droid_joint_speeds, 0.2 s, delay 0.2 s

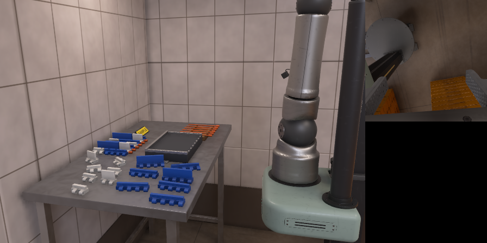R joints 71 -7 -29 129 -1 57 -91, -12 -315 226, 5 -1 -100, -13 -99 0, 110. Torso joints 531. Base. Camera 149 1017 507, 25 -94 -24, -97 -25 -2

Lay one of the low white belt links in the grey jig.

[-0.30, 0.00, 0.40, 0.15, 0.12, -0.19, 0.78, 0.00, 0.000, 0.000, 0.000, 0.00]
